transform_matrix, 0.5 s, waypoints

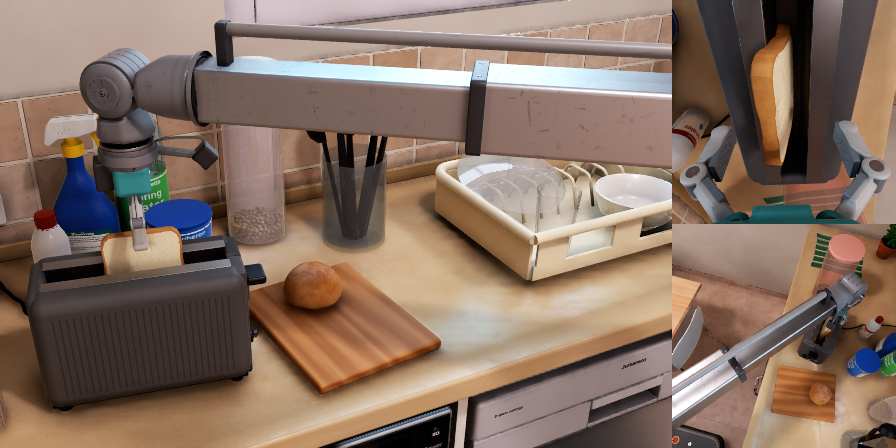R 868 -632 207, 0 0 -100, 17 99 0, 70. Camera 1008 249 667, -38 -80 -46, -91 42 0
matrix: -0.986 0.168 0.001 0.868 0.168 0.986 0.001 -0.632 0.000 0.002 -1.000 0.207; gripper: 0.070

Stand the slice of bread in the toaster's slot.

matrix: -0.987 0.163 0.005 0.868 0.163 0.987 -0.006 -0.632 -0.006 -0.005 -1.000 0.264
